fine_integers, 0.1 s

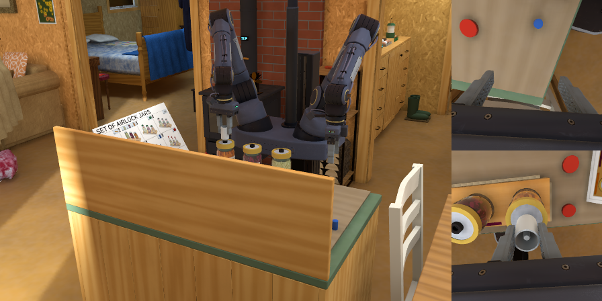R 378 -107 195, 0 -1 -100, 0 -100 1, 31. L 363 342 161, 0 0 -100, -99 -17 0, 92. Base. Camera 1903 857 783, -79 -50 -35, -52 85 -3
37800,-10725,19462,31320,44,-5,3097,36272,34224,16076,23998,-20256,29,9215,0,0,0

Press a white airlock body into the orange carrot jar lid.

37803,-10675,19507,31314,45,-13,4997,36257,34231,16061,23996,-20251,27,9215,-9,-1,0
